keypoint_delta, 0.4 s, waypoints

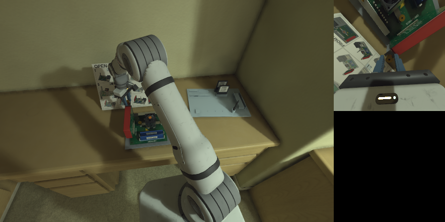R -232 636 599, 0 100 0, -42 0 -91, 28. Camera 778, 0 77 64, 100 0 0

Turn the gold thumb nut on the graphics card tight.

R501500500489501499510500501
